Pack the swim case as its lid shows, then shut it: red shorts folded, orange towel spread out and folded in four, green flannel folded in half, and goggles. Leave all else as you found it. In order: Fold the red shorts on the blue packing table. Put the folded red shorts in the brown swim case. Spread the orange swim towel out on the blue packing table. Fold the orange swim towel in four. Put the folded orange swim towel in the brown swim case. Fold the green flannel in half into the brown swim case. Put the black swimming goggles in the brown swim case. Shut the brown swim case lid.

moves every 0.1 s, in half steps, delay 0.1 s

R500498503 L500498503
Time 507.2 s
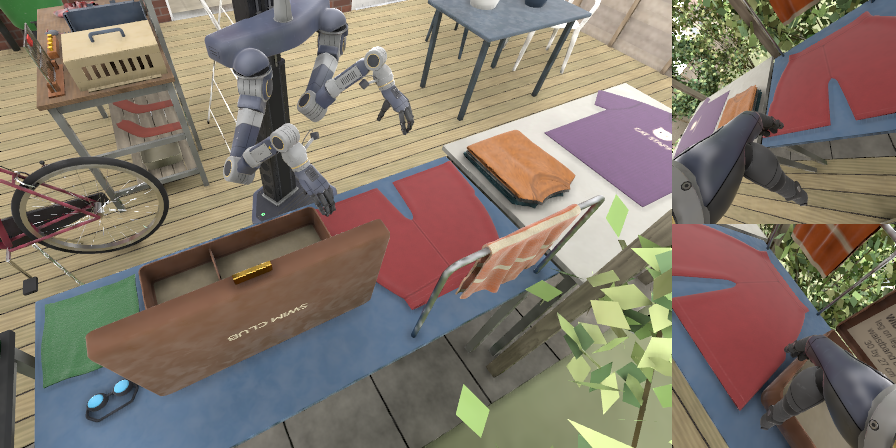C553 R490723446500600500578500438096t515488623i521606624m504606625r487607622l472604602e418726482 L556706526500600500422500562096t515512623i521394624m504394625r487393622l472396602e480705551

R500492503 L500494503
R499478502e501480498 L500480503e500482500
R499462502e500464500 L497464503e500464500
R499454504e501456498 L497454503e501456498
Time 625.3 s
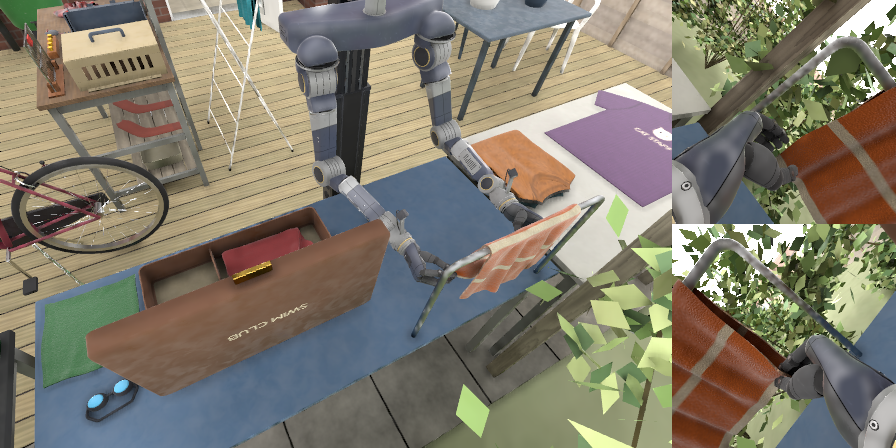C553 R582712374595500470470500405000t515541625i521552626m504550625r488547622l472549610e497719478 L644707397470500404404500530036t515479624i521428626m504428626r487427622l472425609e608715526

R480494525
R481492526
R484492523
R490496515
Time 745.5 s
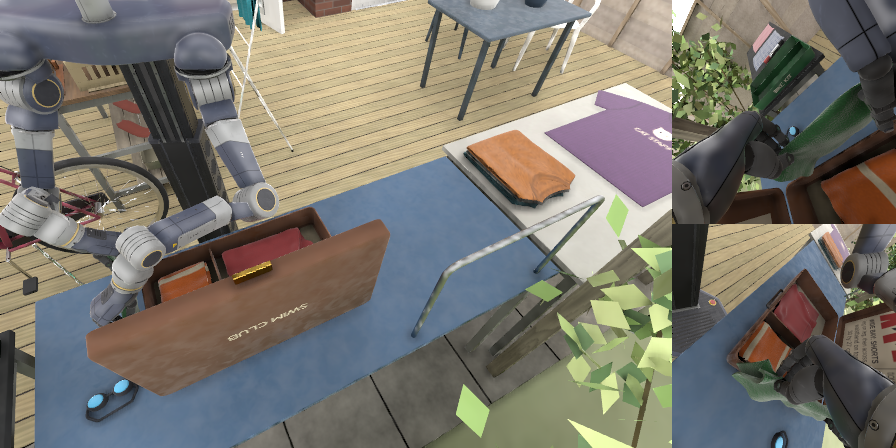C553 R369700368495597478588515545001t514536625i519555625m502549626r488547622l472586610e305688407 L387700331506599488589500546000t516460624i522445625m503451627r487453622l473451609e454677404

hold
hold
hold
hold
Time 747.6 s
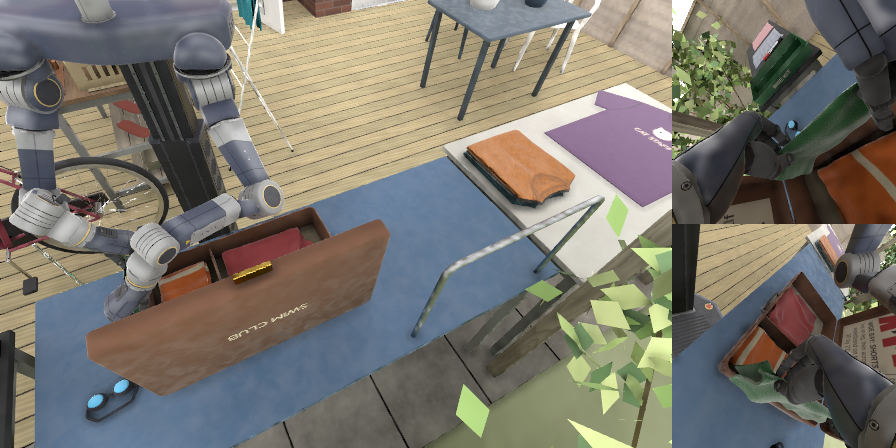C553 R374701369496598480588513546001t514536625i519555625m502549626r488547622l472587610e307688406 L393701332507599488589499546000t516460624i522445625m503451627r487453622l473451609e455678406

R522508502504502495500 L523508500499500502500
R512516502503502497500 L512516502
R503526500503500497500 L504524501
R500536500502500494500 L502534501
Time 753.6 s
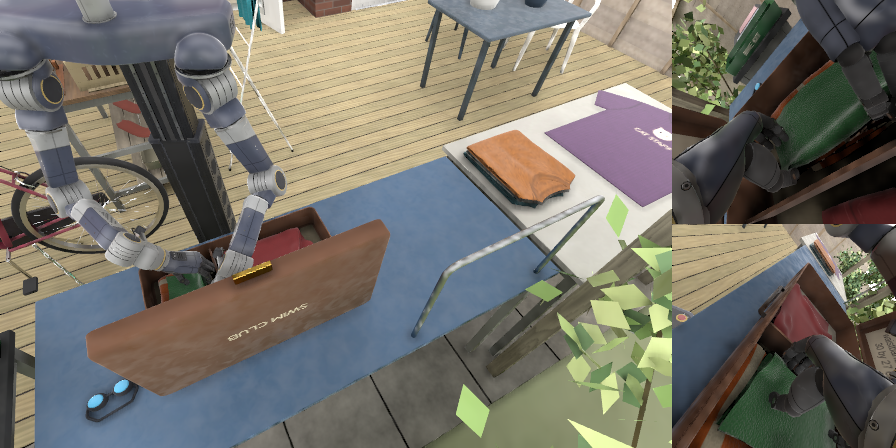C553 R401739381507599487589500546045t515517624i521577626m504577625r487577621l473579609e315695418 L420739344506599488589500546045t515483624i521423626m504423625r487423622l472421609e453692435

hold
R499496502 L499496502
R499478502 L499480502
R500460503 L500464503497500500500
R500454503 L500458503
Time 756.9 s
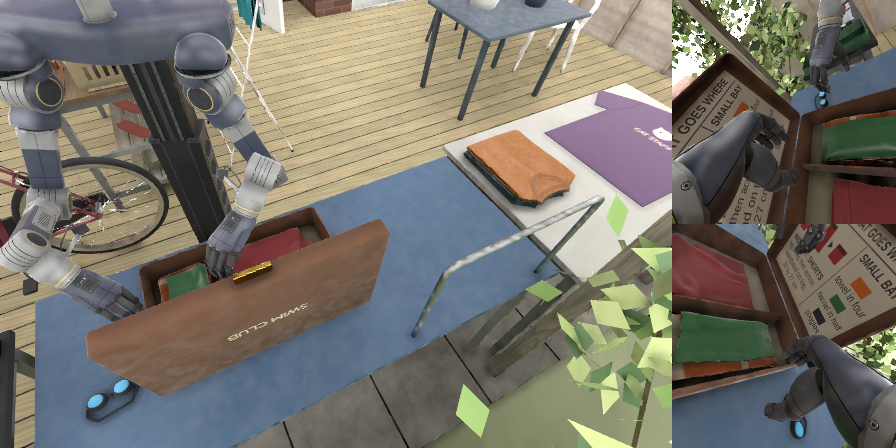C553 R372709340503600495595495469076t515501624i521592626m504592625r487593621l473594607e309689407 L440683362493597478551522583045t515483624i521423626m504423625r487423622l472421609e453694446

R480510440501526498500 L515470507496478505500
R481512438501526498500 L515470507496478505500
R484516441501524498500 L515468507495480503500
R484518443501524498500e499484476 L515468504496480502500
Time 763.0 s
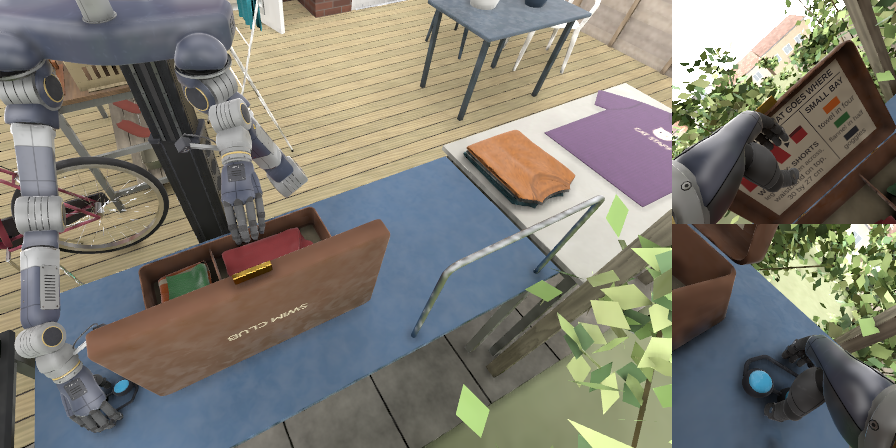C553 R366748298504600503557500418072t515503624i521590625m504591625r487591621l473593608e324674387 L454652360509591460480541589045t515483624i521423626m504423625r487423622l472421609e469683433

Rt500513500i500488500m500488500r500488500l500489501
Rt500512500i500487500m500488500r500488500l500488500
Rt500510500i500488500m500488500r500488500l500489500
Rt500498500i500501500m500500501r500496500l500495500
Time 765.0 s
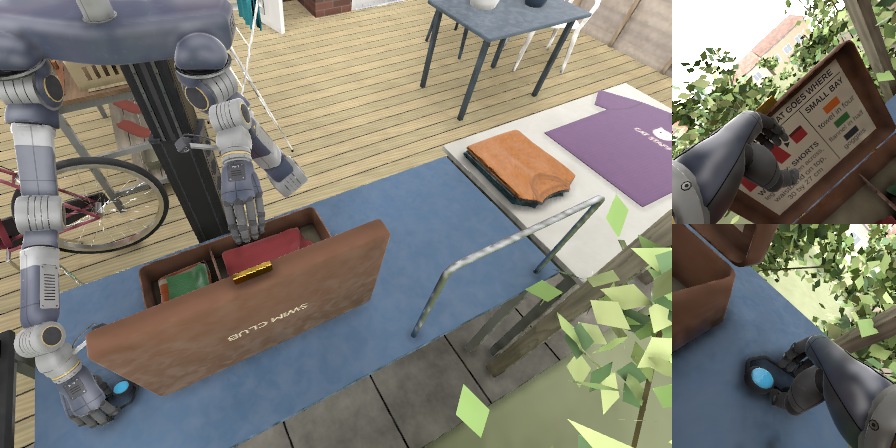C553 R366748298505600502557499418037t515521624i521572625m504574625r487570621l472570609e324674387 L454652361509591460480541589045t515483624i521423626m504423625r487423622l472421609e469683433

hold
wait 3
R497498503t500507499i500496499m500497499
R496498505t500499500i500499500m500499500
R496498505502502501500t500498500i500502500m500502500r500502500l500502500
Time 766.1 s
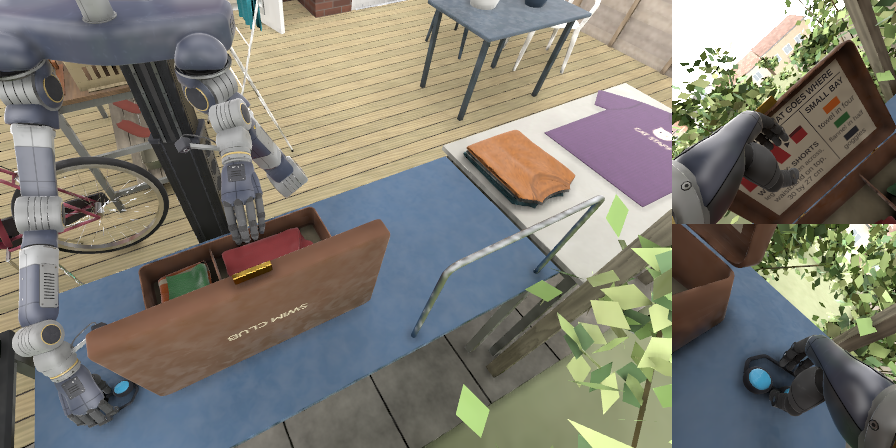C553 R365747298504600503557500418041t515520624i521575625m504577625r487572621l472572609e322675388 L454652360509591460480541589045t515483624i521423626m504423625r487423622l472421609e469683433

R494492511r500502500l500502500
R491494511
R493496512m500499500r500503500l500506500
R493496512t500499500l500505500
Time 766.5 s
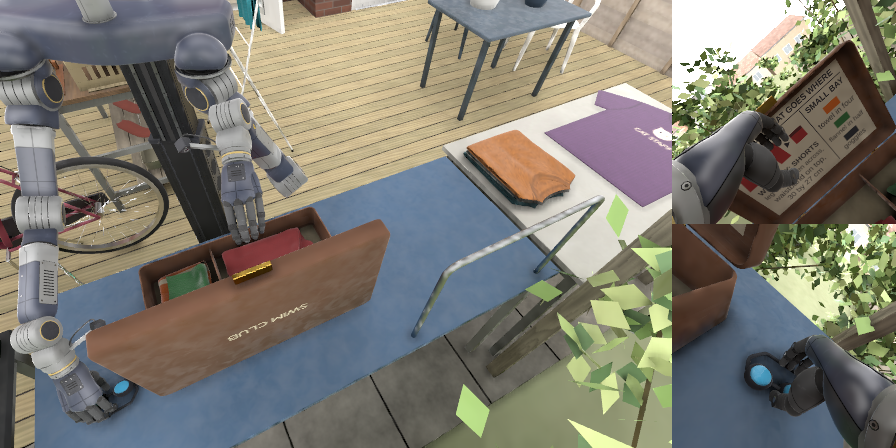C553 R364746300504600503557500418042t515519624i521575625m504577625r487574621l472575609e320678390 L454652360509591460480541589045t515483624i521423626m504423625r487423622l472421609e469683433

R492496509r500502501
R494498511
R495498509
R495496506
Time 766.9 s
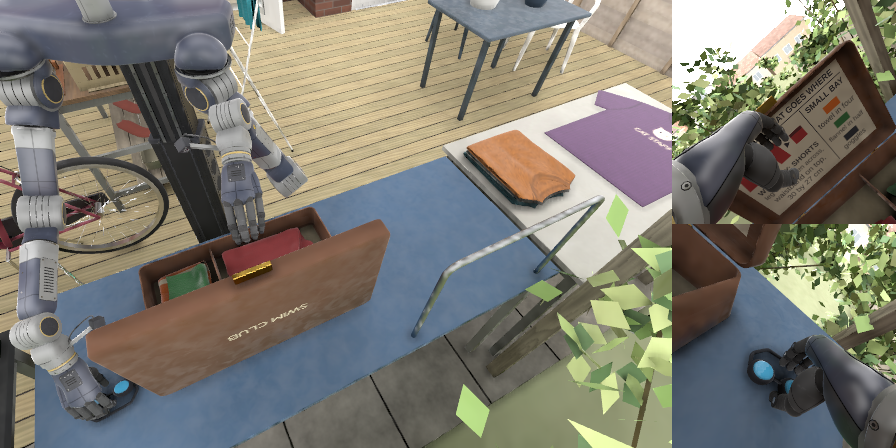C553 R363746302504600503557500418042t515518624i521575625m504576625r487576622l472578609e318680392 L454652360509591460480541589045t515483624i521423626m504423625r487423622l472421609e469683433

R496498505
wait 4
R500498503
R502498501
hold
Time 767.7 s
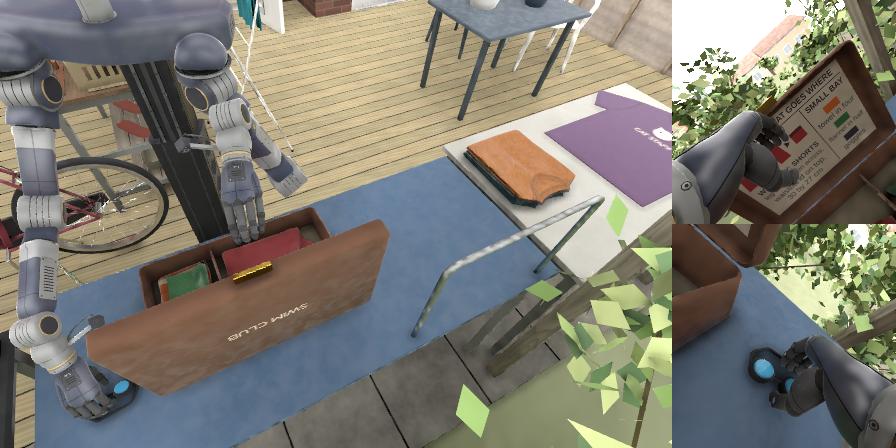C553 R363746302504600503557500418042t515518624i521575625m504576625r487576622l472578609e318680392 L454652360509591460480541589045t515483624i521423626m504423625r487423622l472421609e469683433

hold
hold
R497504503
R499508502500502500500
R500506503
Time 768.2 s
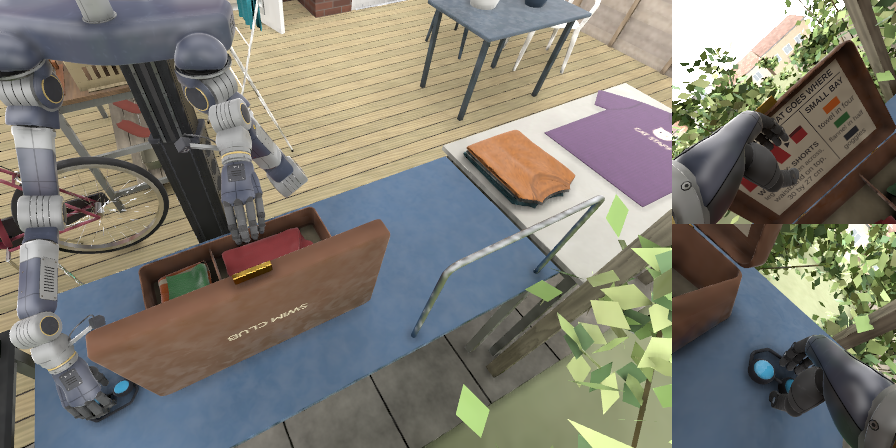C553 R363746302504600503556500417042t515518624i521575625m504576625r487576622l472578609e319680392 L454652360509591460480541589045t515483624i521423626m504423625r487423622l472421609e469683433

R499504502500502500500
R499506502
R500504503
R500504503
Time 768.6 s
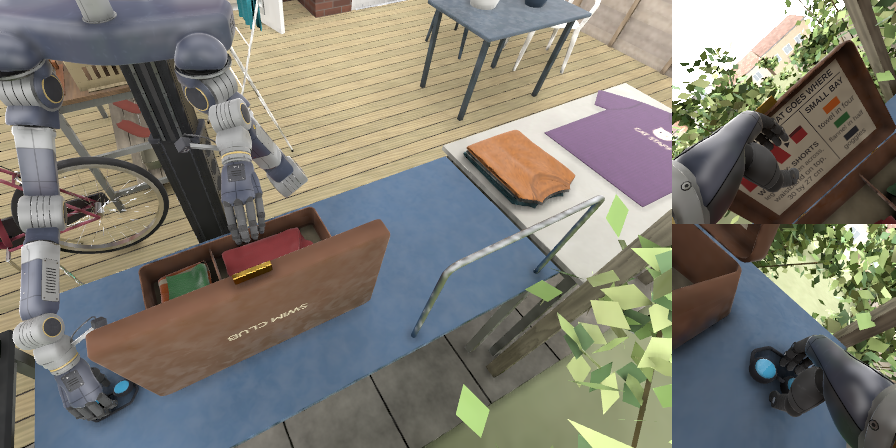C553 R363748302504600503555501417042t515518624i521575625m504576625r487576622l472578609e319680392 L454652360509591460480541589045t515483624i521423626m504423625r487423622l472421609e469683433

hold
Ri500501500
hold
Rm501501500
hold
Rt500503500i500497500m500496500r500495500l500496500
Rt500504500i500496500l500495500
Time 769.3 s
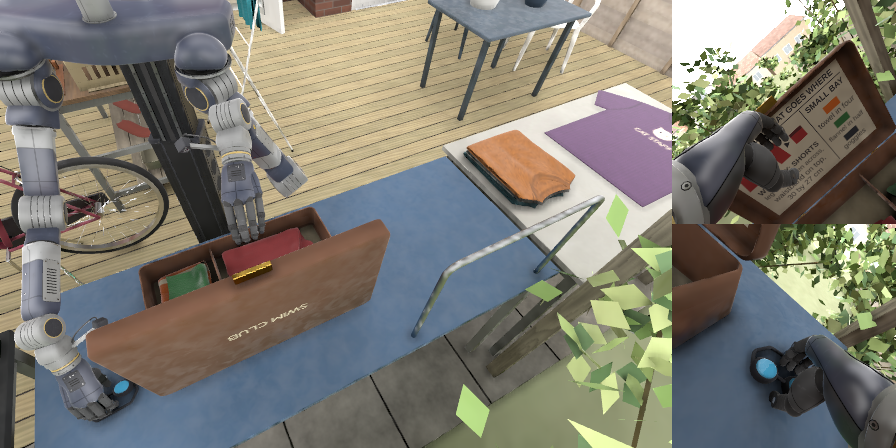C553 R363748302504600503555500417042t515518624i521576625m504576625r487576622l472578609e319680392 L454652360509591460480541589045t515483624i521423626m504423625r487423622l472421609e469683433

Rr500494500l500495500
Rt500503500i500496500m500495500r500494500l500495500
R497500503t500503500i500496500r500494500l500495500
Rm500496500r500494500l500495500
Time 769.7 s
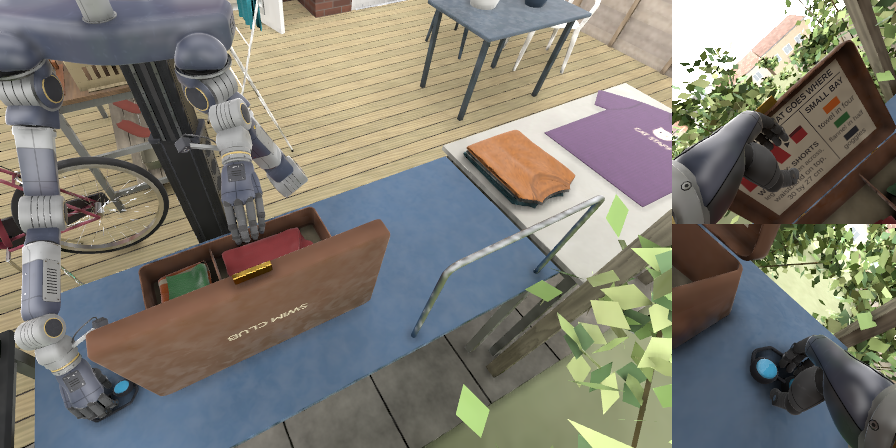C553 R363748302504600503555500417033t515522624i521571625m504570625r487568622l472571609e319680392 L454652360509591460480541589045t515483624i521423626m504423625r487423622l472421609e469683433

Rt500503500i500496500m500496500r500494500l500495500
Rt500503500i500496500m500496500r500494500l500495500
Rt500503500m500496500r500494500l500495500
Rt500503500i500496500m500496500r500494499l500495500
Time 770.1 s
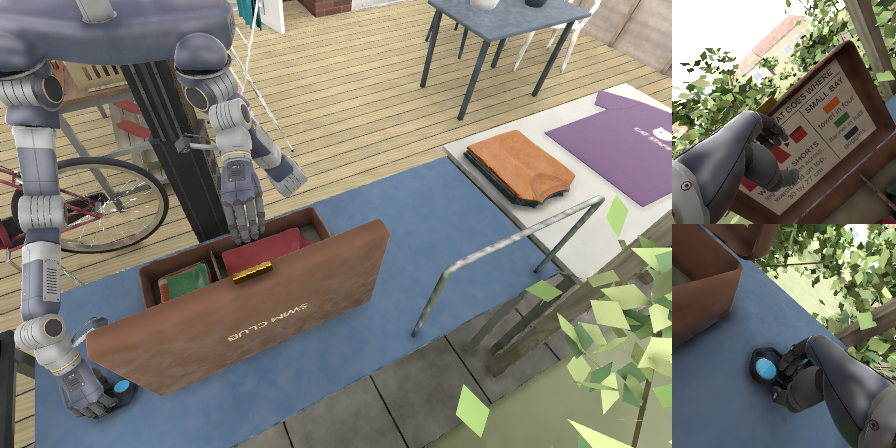C553 R363749302504600503555500417025t515526624i521566625m504566625r487561622l472565609e319680392 L454652360509591460480541589045t515483624i521423626m504423625r487423622l472421609e469683433

Rt499503500i500496500m500496500r500494499l501495500
Rt499504500m500496500r500494500l501494500
Ri500496500m500496500r501499500l500495500
Rt499500500i500496500m500496500l500495500
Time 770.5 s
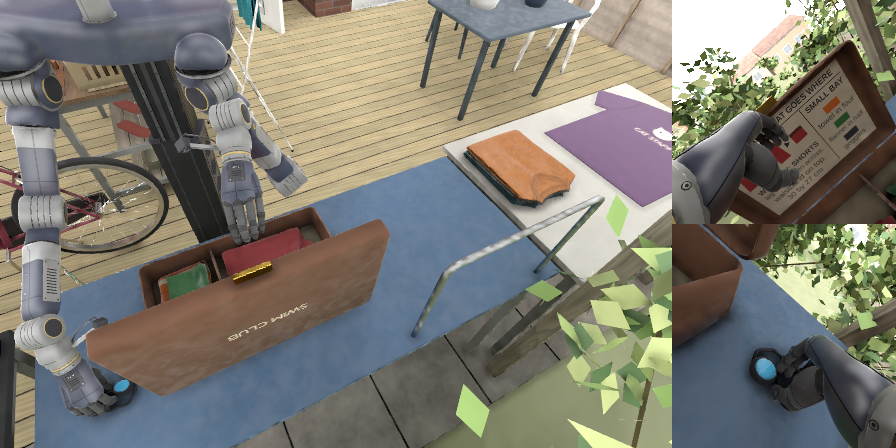C553 R363749302504600503555500417018t515528624i521562625m504561625r487556622l473558609e319680392 L454652360509591460480541589045t515483624i521423626m504423625r487423622l472421609e469683433

Ri500496500m500496500l500495500
Ri500496500m500496500
Ri500496500m500496500
Ri500496500m500496500
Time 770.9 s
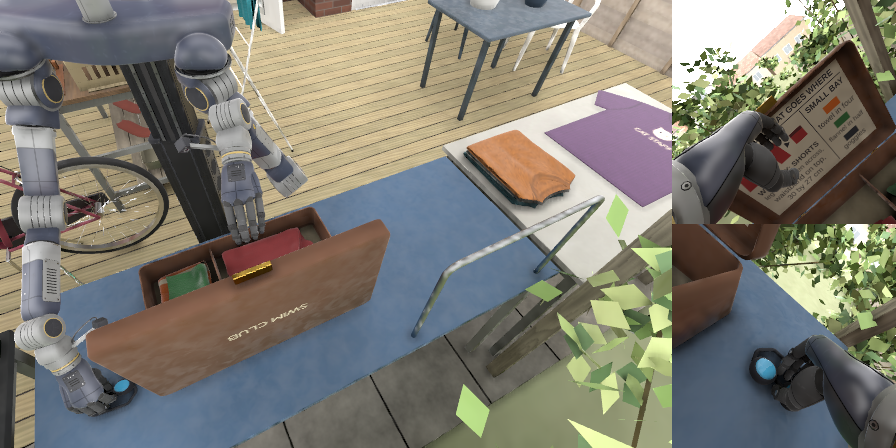C553 R363749302504600503555501417014t515528624i521557625m504556625r488557622l472553609e319680392 L454652360509591460480541589045t515483624i521423626m504423625r487423622l472421609e469683433

Ri501500500m500496501
Rt500503500i500499500m500501501
Rt501510498i500496498m500501499r500499499
Rt501517496i499492497m500500498r500498499
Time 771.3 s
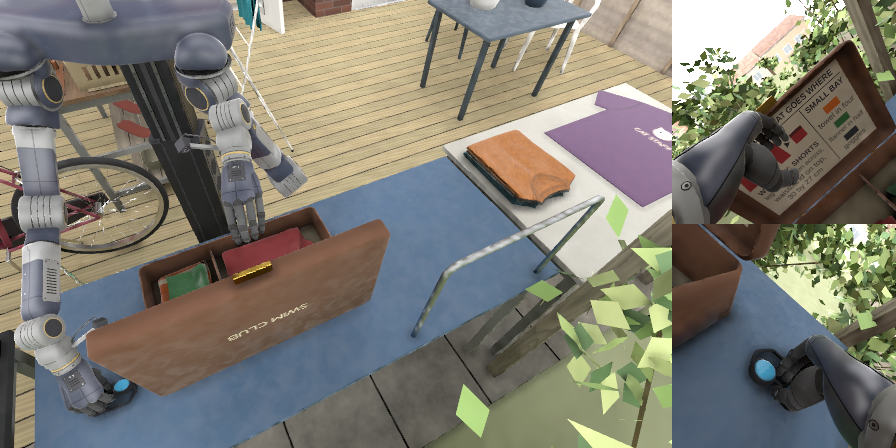C553 R363749302504600503555501417011t515528624i521556625m504553625r488557622l472553609e319680392 L454652360509591460480541589045t515483624i521423626m504423625r487423622l472421609e469683433

Rt501519494i500491496m500497498r500497499
Rt501517495
Ri500491497l500499500
Rt500514496i499492498
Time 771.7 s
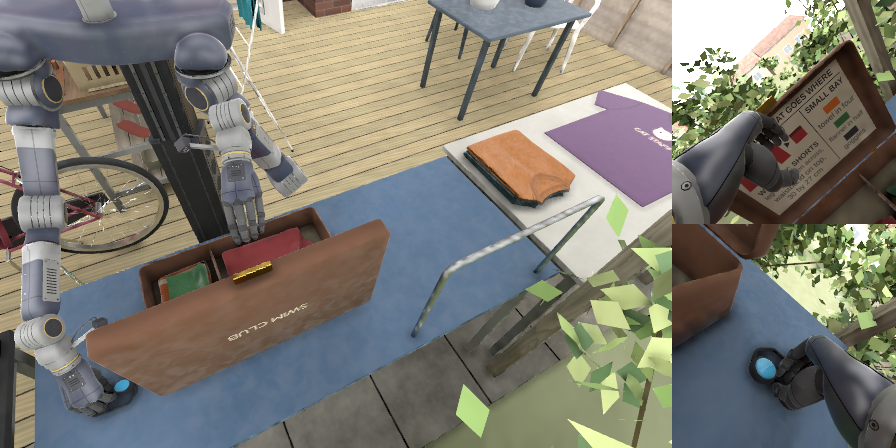C553 R363749302504600503555501417008t516531624i521554625m504553624r488557622l472552609e319680392 L454652360509591460480541589045t515483624i521423626m504423625r487423622l472421609e469683433

Rt500511497i499494498m500498499
hold
Rt499512497
hold
hold
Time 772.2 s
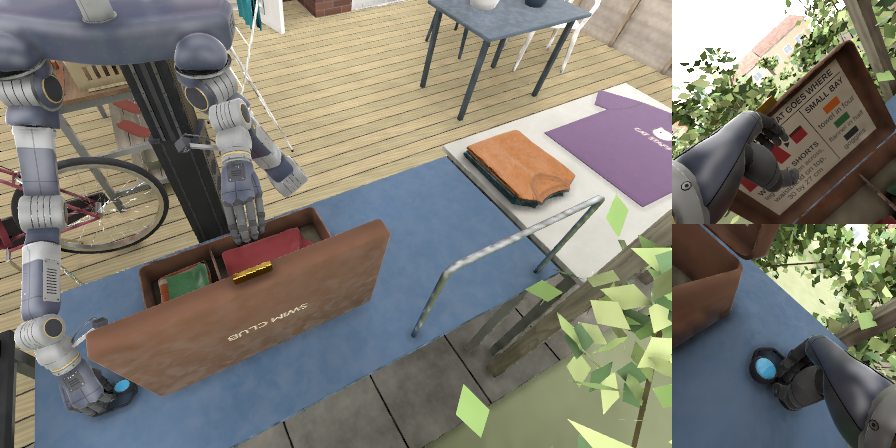C553 R363749302504600503555501417008t516530624i520554625m504553624r488557622l472552609e319680392 L454652360509591460480541589045t515483624i521423626m504423625r487423622l472421609e469683433

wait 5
R499496502
R499492502498502499500
R499486502
R499482504
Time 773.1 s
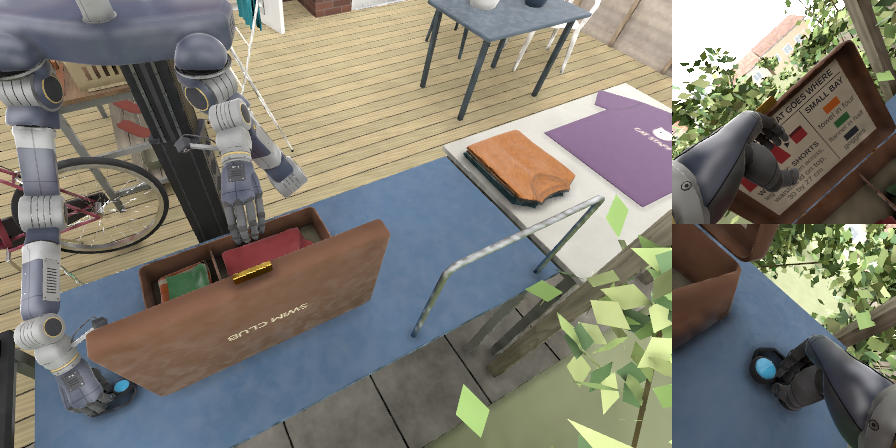C553 R363747302504600503555500416008t516530624i520554625m504553624r488557622l472552609e319680393 L454652360509591460480541589045t515483624i521423626m504423625r487423622l472421609e469683433

R499476504
R498468506
R499456507t498512496r500496498
R499452507
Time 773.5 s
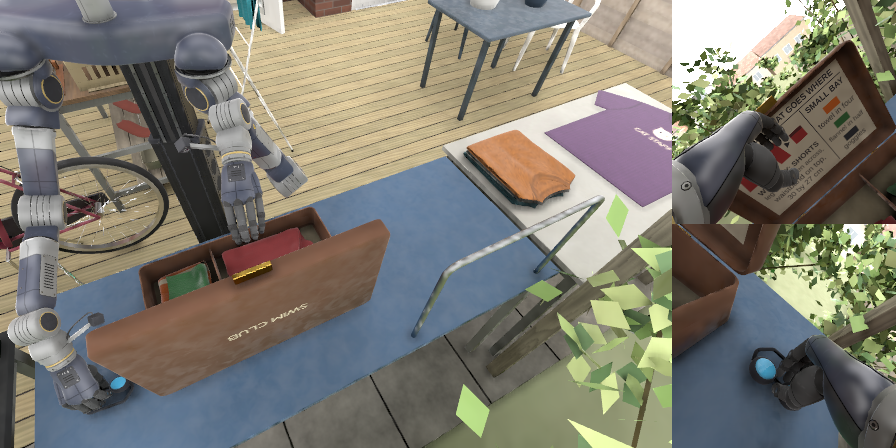C553 R363740303504600503555500416008t516530624i520554625m504553624r487557622l472552609e317681394 L454652360509591460480541589045t515483624i521423626m504423625r487423622l472421609e469683433

R498470506
hold
hold
hold
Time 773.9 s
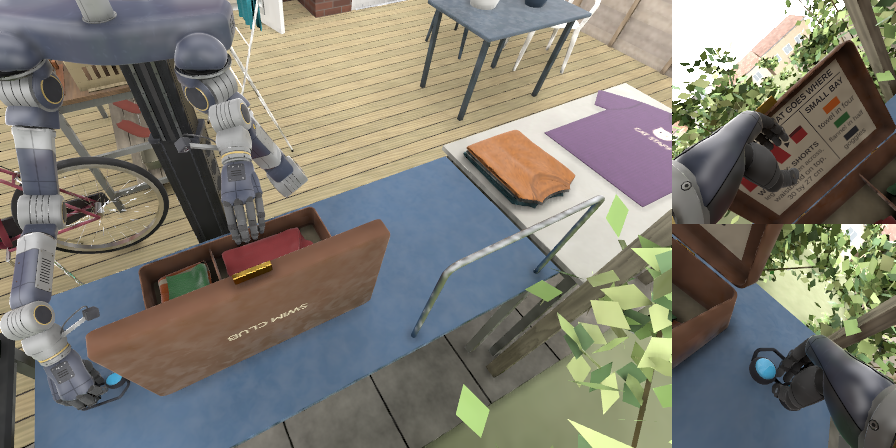C553 R363737303504600503555500416008t515530624i520554625m504553624r487556621l472552609e316682395 L454652360509591460480541589045t515483624i521423626m504423625r487423622l472421609e469683433

R499496502
hold
R502482507
R509458515
R512442523
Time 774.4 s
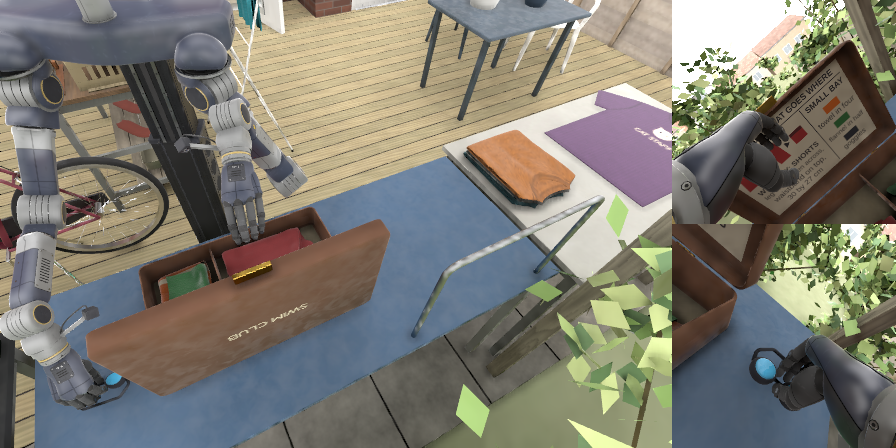C553 R364734304504600503555500416008t515530624i520554625m504553624r487556621l472552609e316682395 L454652360509591460480541589045t515483624i521423626m504423625r487423622l472421609e469683433

R514440527t497513496r501497499
R516450531t497514496i500494498m501497499
R519462534t498516495i500493497
R522470536t498517495m501496499
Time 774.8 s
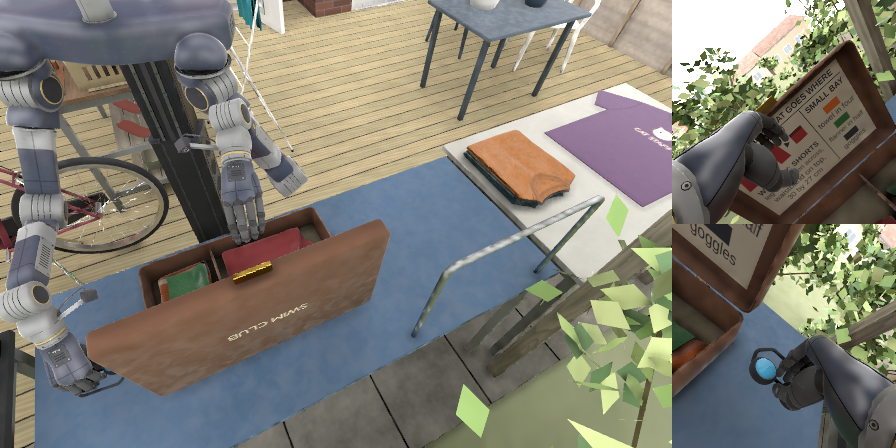C553 R367722310504600502555499416008t515530624i520554625m504553624r488557622l472552609e315684398 L454652360509591460480541589045t515483624i521423626m504423625r487423622l472421609e469683433

R528478541503498500500
R533484548r501495498
R536486555500496500500
R539488557e501514521
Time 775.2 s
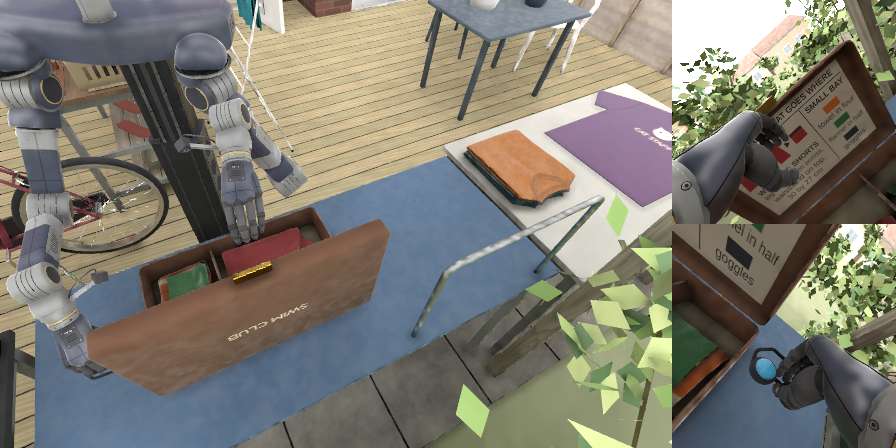C553 R374718319505600503555500417008t515531624i520554625m505553625r488557622l472552609e316688403 L454652360509591460480541589045t515483624i521423626m504423625r487423622l472421609e469683433

R542490560500498500500
R540492561500498500500
R539494560
R537498556500496500500
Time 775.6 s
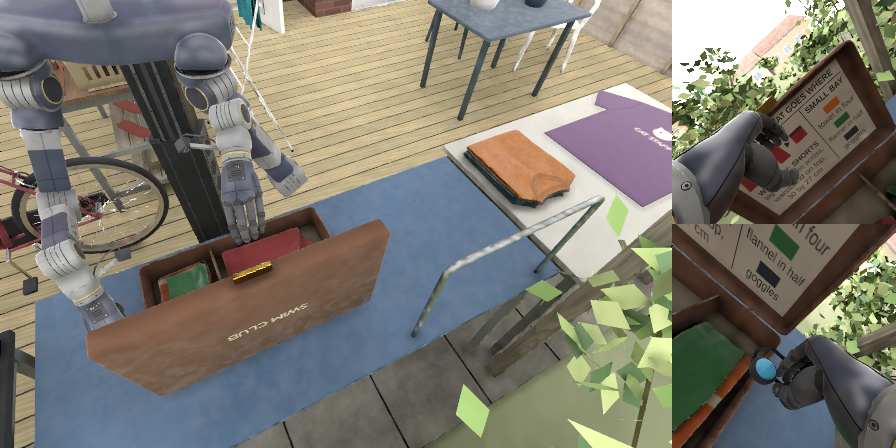C553 R383716332504600503557500418008t515531624i521554625m505553625r488557622l472552609e318691408 L454652360509591460480541589045t515483624i521423626m504423625r487423622l472421609e469683433

R534502556
R533504555
R533508555503498500500
R531512554503496500500
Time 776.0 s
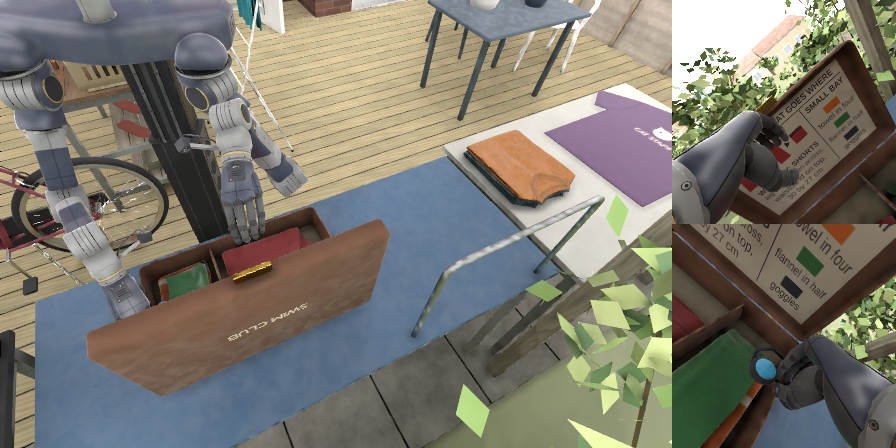C553 R391717344504600503558500419008t515531624i521554625m505553625r488557622l472552609e319693413 L454652360509591460480541589045t515483624i521423626m504423625r487423622l472421609e469683433

R529516550
R526520544500498500500
R523520539
R518524532498498499500
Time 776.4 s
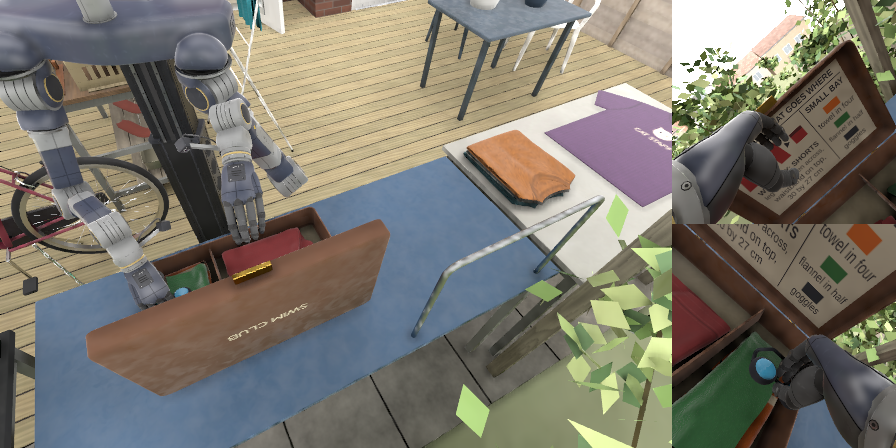C553 R398721355504600504560501420008t515531624i521554625m505553625r488557622l472552609e320695418 L454652360509591460480541589045t515483624i521423626m504423625r487423622l472421609e469683433

R513534526
R508540519
R506544515
R502542510
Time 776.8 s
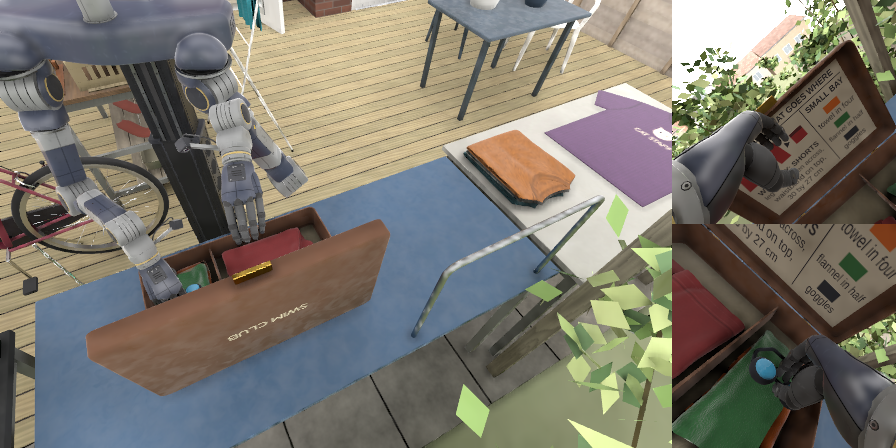C553 R401729360504600503561500420007t515531624i521554625m505553625r488557622l472552609e320697423 L454652360509591460480541589045t515483624i521423626m504423625r487423622l472421609e469683433

R499538504t499516494i500494498m500496497
R499526502
hold
hold
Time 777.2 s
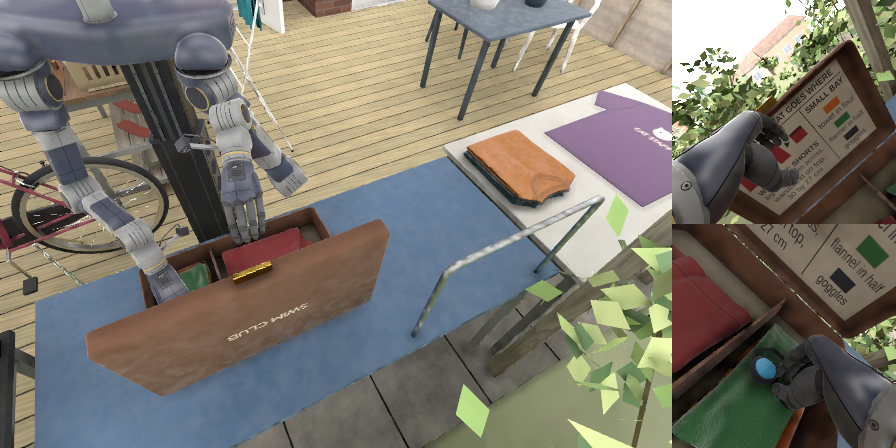C553 R401736360504600503561500421008t515531624i521555625m505553624r488557622l472552609e320697425 L454652360509591460480541589045t515483624i521423626m504423625r487423622l472421609e469683433

hold
R496502502
R496506502
R496508502
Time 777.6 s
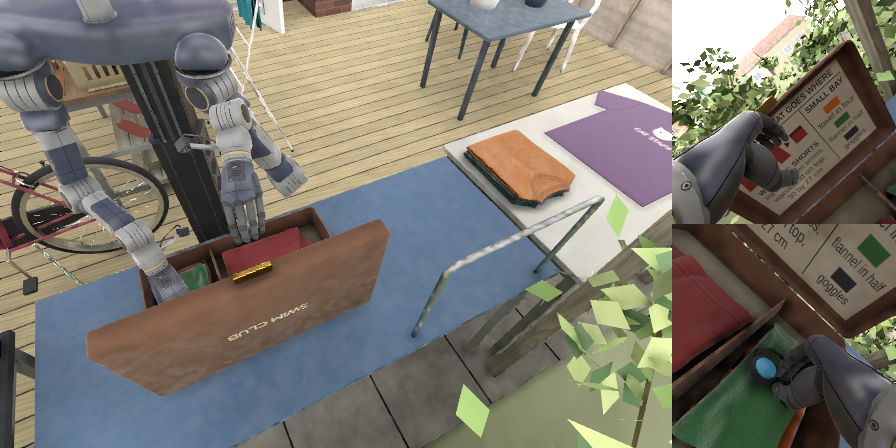C553 R401737360504600503561500420008t515531624i521555625m505553624r488557622l472552609e320697425 L454652360509591460480541589045t515483624i521423626m504423625r487423622l472421609e469683433

R497508503
R497506503
R499506502
hold
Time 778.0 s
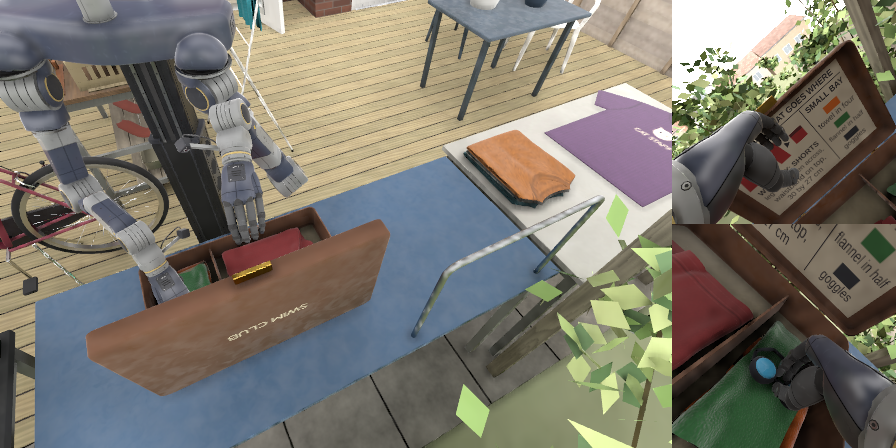C553 R401739361504600503561500420008t515531624i521555625m505553624r488557622l472552609e320697426 L454652360509591460480541589045t515483624i521423626m504423625r487423622l472421609e469683433

hold
hold
Rt499508498i500496499m500498499r500498499
Rt500501500i500499500m500499500r500499500
Rt500499500i500501500m500502500r500502500l500502500
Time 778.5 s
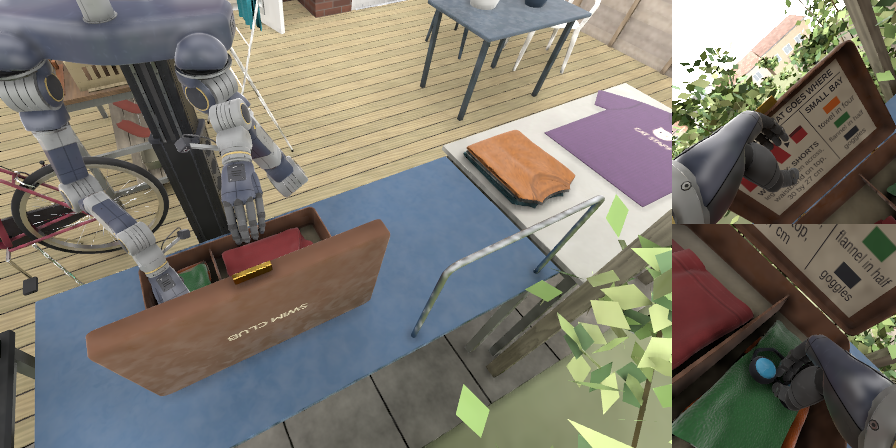C553 R401739360504600503561500420009t515530624i521555625m505553624r488558622l472552609e320697426 L454652360509591460480541589045t515483624i521423626m504423625r487423622l472421609e469683433

Rt500498500i500503500m500503500r500503500l500503500
Rt500497500i500504500m500504500r500504500l500505500
Rt499493500i500512500m500511501r500509500l500508500
Rt499490500i500515500m500515501r500512500l500519500
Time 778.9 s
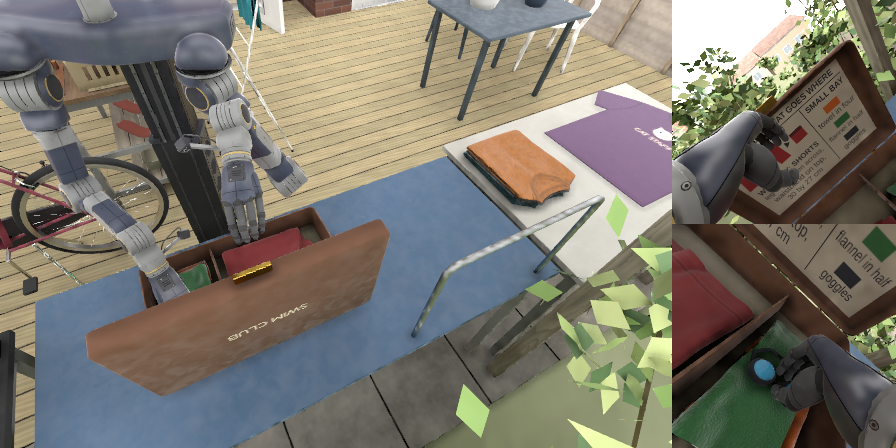C553 R401739360504600503561500420018t515526624i521560625m505559624r488563622l472557609e320697426 L454652360509591460480541589045t515483624i521423626m504423625r487423622l472421609e469683433

Rt500494500m500513501l500516500
Rt500498500l500512500
Rl500505500
hold
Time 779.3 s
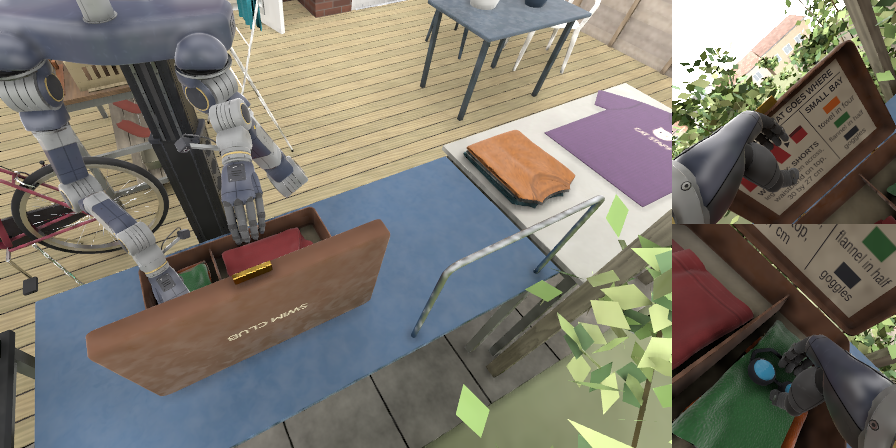C553 R401739360504600503561500420036t515521624i521572625m504571625r488572622l472574610e320697426 L454652360509591460480541589045t515483624i521423626m504423625r487423622l472421609e469683433

hold
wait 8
R497490503
R499482502
R497476500
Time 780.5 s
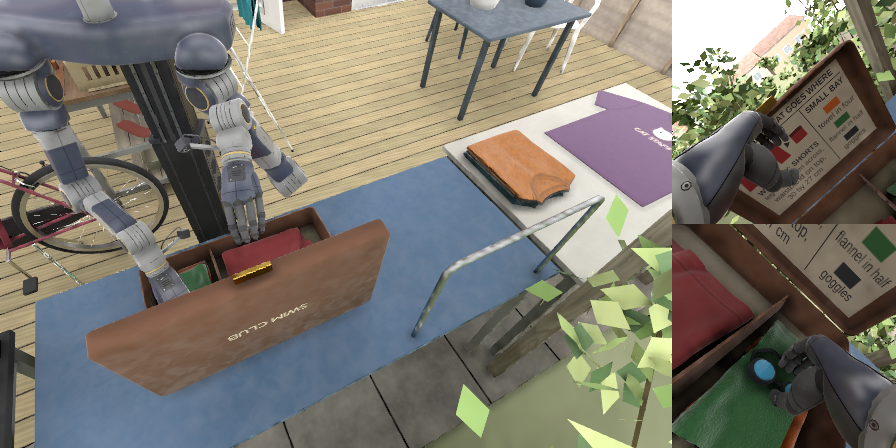C553 R401738361504600503561500420036t515521624i521572625m504572625r488572622l472575610e320697425 L454652360509591460480541589045t515483624i521423626m504423625r487423622l472421609e469683433

R499470502
R497466503499500502500
R496462502
R494458501
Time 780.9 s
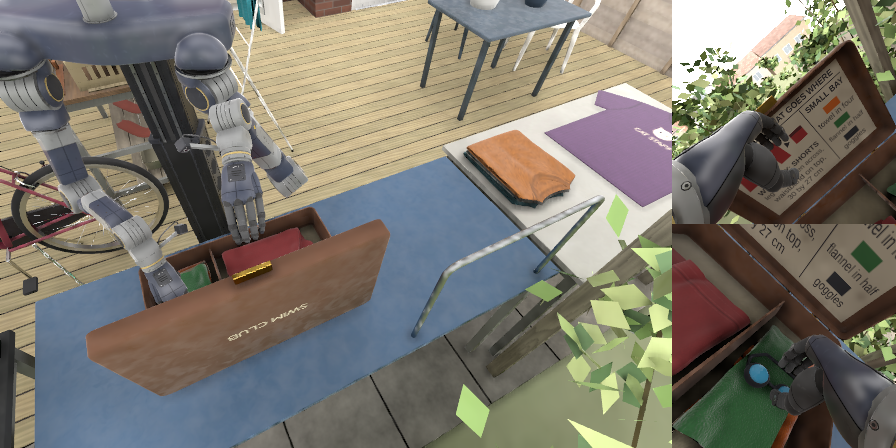C553 R401731361504600503561500420036t515521624i521572625m504572625r488572622l472575610e320697424 L454652360509591460480541589045t515483624i521423626m504423625r487423622l472421609e469683433

R493458502
R495472503
hold
hold
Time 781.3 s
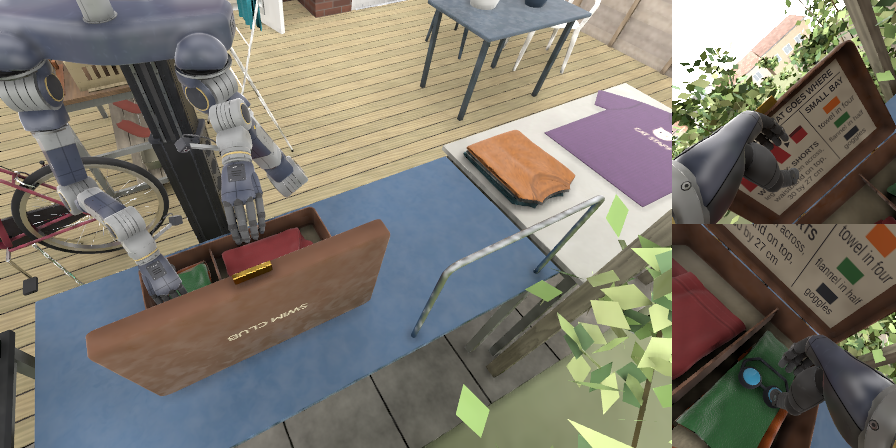C553 R400724361504600503561500420036t515521624i521572625m504572625r488572622l472575610e320696422 L454652360509591460480541589045t515483624i521423626m504423625r487423622l472421609e469683433

hold
hold
R476470501497498497500
R452442502494496495500
R439440505493496497500
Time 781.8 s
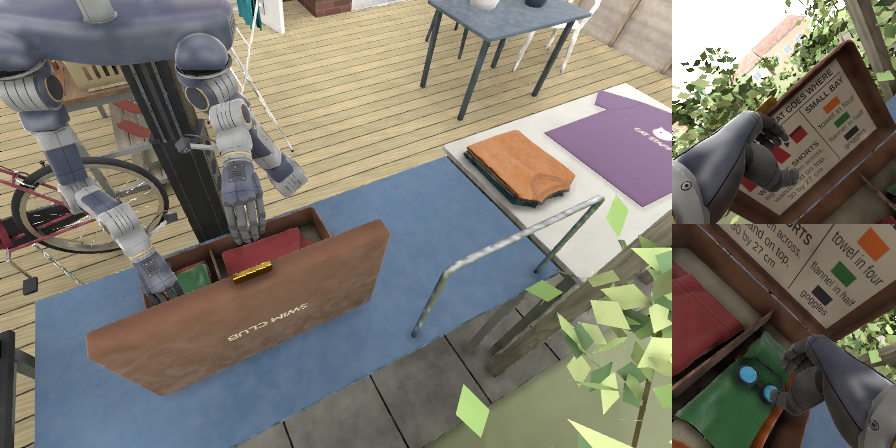C553 R395718360506600500562497421036t515521624i521572625m504572625r488572622l472575610e319697425 L454652360509591460480541589045t515483624i521423626m504423625r487423622l472421609e469683433

R437452505493496497500
R434464505493496497500
R430474507493496497500
R425480506491496495500
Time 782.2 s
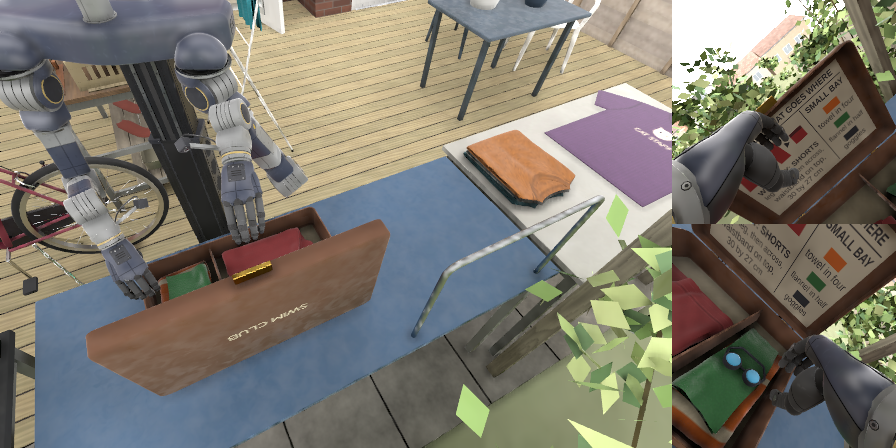C553 R381709361509599494564490424036t515521624i521572625m504572625r488572622l472575610e317699436 L454652360509591460480541589045t515483624i521423626m504423625r487423622l472421609e469683433

R421482508491496495500
R418482508494496495500
R416486509494496495500
R414490510493496497500
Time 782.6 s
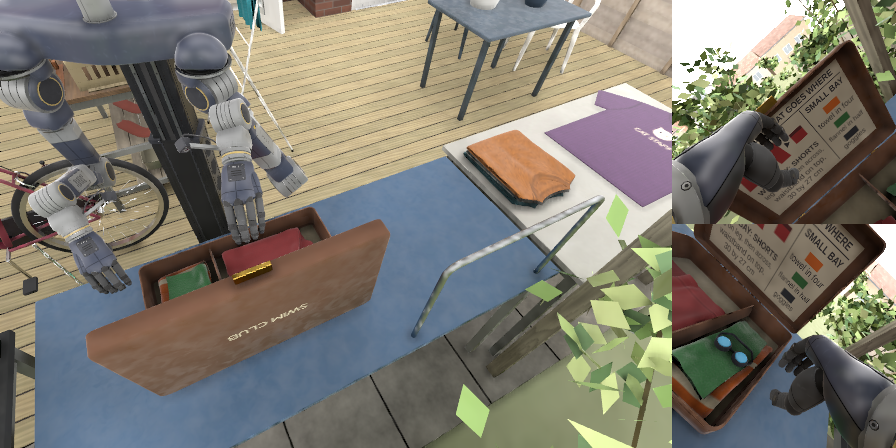C553 R363706362513598489566483427036t515521624i521572625m504572625r488572622l472575610e320699450 L454652360509591460480541589045t515483624i521423626m504423625r487423622l472421609e469683433

R416490512493498497500
R416494512493498497500
R416496514493496497500
R418498516492496494500
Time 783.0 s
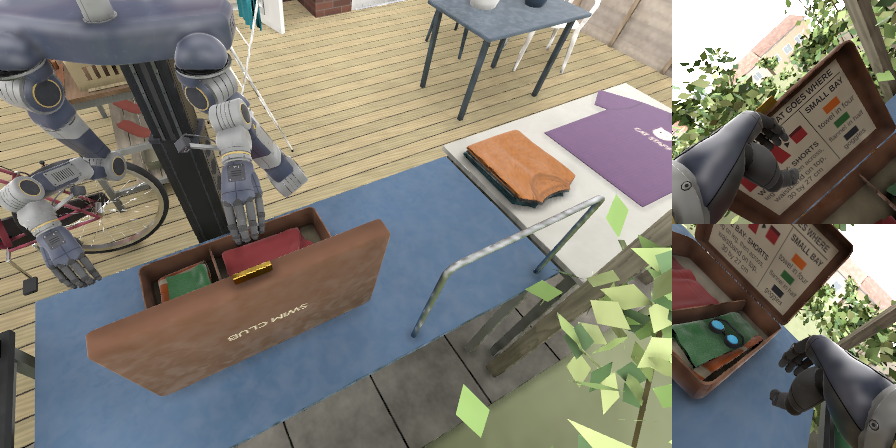C553 R344704365517597483566476429036t515521624i521572625m504572625r488572622l472575610e325698456 L454652360509591460480541589045t515483624i521423626m504423625r487423622l472421609e469683433

R418500516492496494500
R416502517492494494500
R415502519492494491500
R415500519492496491500
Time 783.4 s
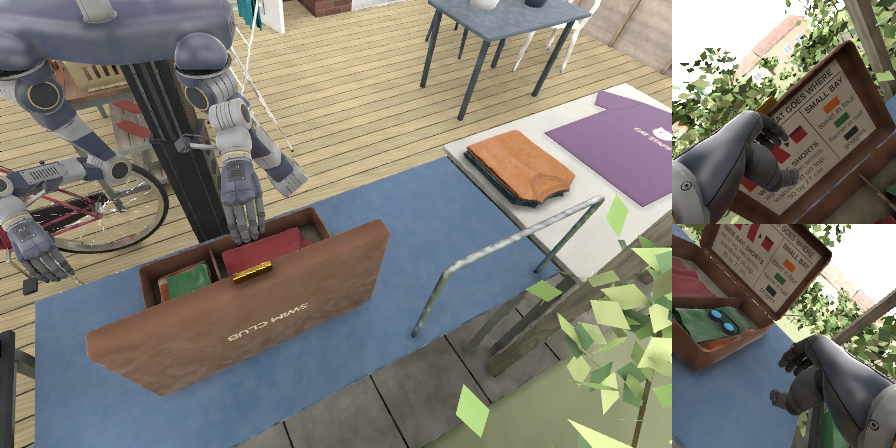C553 R326704368524594477567467434036t515521624i521572625m505572625r488572622l472575610e328698453 L454652360509591460480541589045t515483624i521423626m504423625r487423622l472421609e469683433

R417500520493496492500
R417502523493496492500
R423502522493496492500
R452500515495498496500
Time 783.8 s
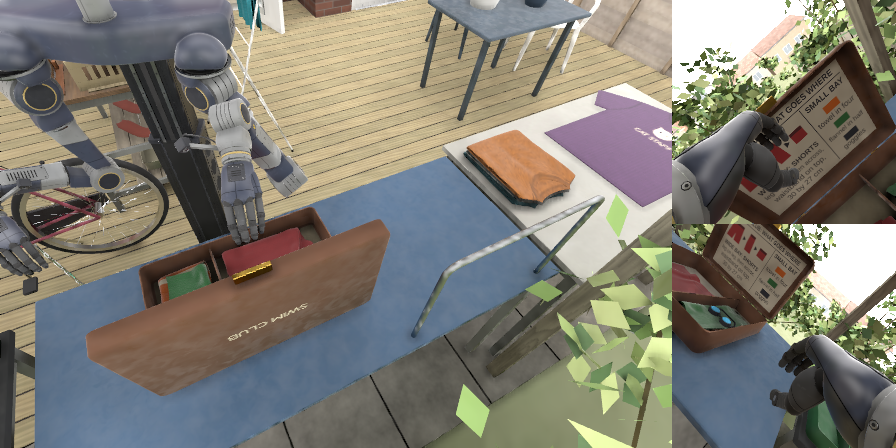C553 R308704372531591472567458438036t515521624i521572625m505572625r488572622l472575610e324699445 L454652360509591460480541589045t515483624i521423626m504423625r487423622l472421609e469683433

hold
R499500502
hold
hold
